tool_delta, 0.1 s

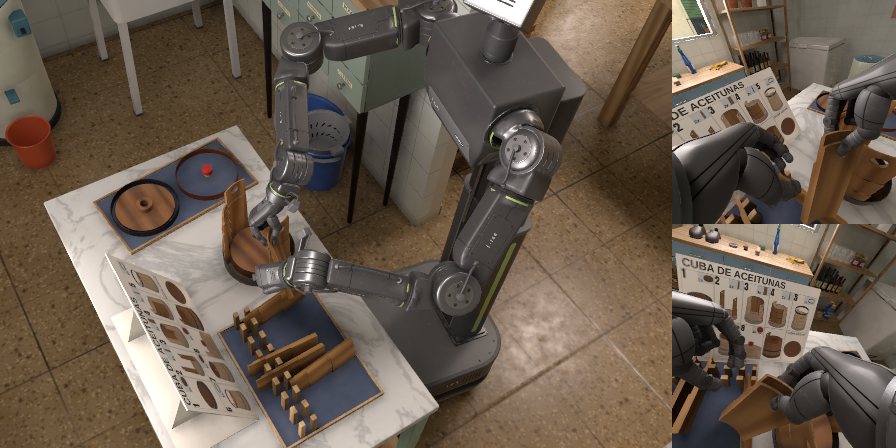R -73 1369 912, 25 92 -30, -97 24 -7, 0, tips 13 31 104, 20 44 105, 5 44 105, -9 35 47, -18 35 43. L -60 1373 837, 9 85 52, 98 -17 11, 21, tips 12 -22 105, 20 -56 105, 5 -56 105, -8 -34 54, -18 -33 49. Base. Camera 1637, 5 82 58, 100 -6 0

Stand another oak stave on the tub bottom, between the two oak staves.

R492509501500493472500t508543466i492475484m497476483r500500500l500500500 L492494508497475521499t500500500i500501500m500501500r500500501l500500500 B500500500
